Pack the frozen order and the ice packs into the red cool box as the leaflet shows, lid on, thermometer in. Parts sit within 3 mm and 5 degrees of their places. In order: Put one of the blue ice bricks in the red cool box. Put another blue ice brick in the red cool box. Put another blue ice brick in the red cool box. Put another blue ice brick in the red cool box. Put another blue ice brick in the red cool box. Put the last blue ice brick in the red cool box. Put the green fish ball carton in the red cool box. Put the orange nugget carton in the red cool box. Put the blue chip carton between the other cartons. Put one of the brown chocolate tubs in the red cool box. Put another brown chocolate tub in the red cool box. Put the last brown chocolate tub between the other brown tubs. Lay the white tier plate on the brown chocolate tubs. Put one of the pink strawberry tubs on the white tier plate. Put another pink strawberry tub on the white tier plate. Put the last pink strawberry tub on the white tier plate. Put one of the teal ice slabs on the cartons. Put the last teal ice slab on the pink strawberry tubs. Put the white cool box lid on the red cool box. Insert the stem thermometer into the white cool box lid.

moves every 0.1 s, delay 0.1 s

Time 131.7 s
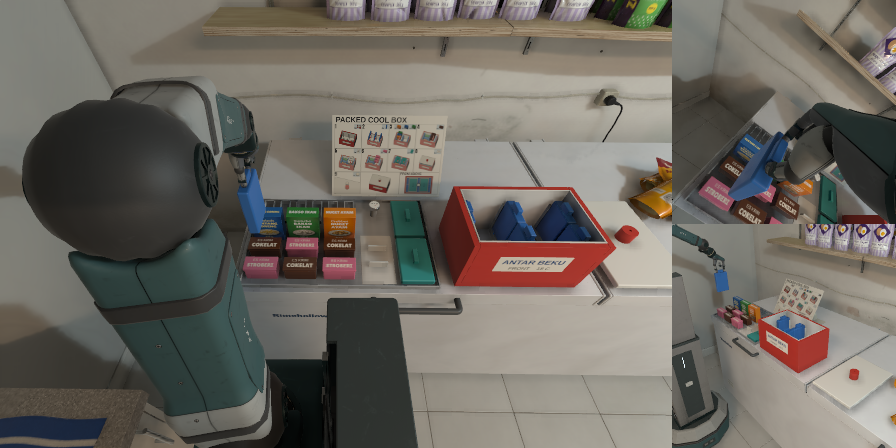C548 R447621396489599500501500600021t515522624i514571625m506545562e468533287 E410548

hold
hold
hold
Rt500523494i504475493
B497500500
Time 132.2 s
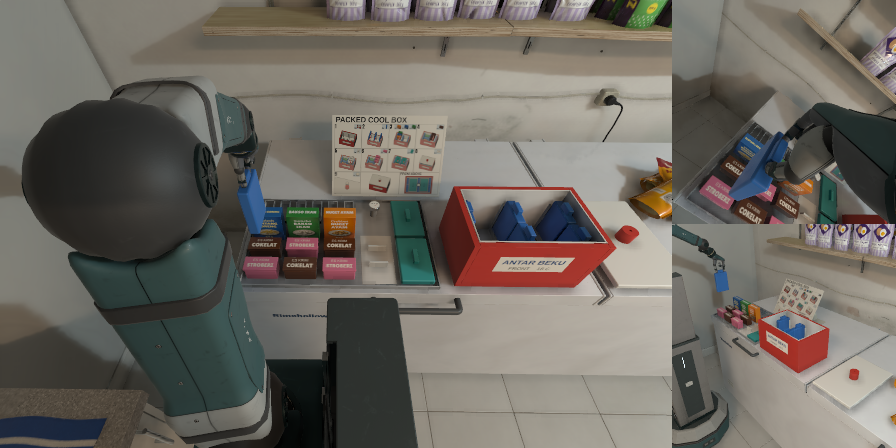C548 R447621396489599500501500600021t515522624i514571625m506545562e468533287 E410548

B490500500
B482500500
B474500500
B468500500
B461500500
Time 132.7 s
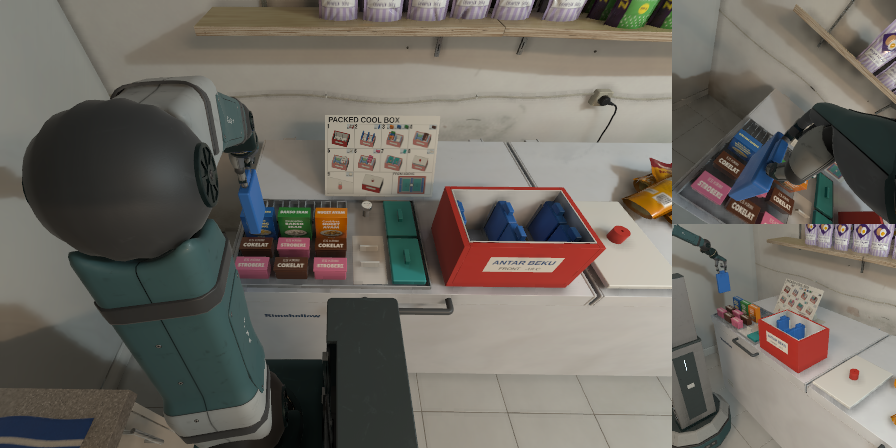C548 R447621396489599500501500600021t514522624i514570626m506545562e466533287 E410548

Rt503524493 B455500501
B449500501
B444500500
B439500500
B435500500
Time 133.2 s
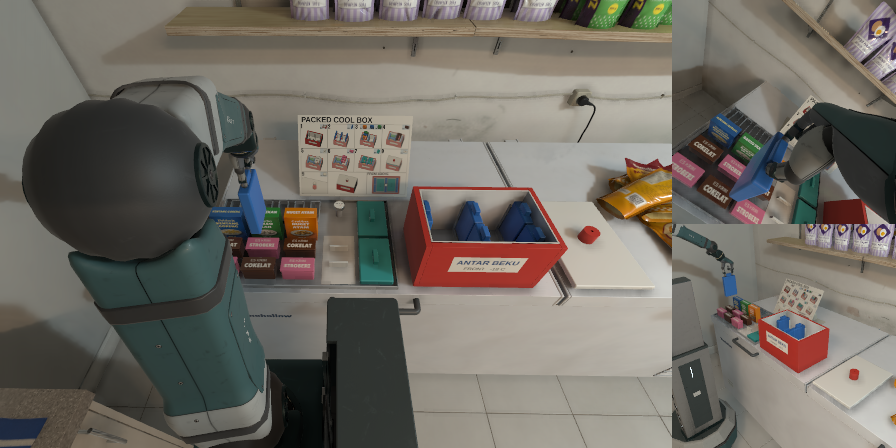C548 R447621396489599500501500600021t514522624i514571626m506545562e465533287 E410548

B432500500
B430500500
B428500501
B427500501
B427500500
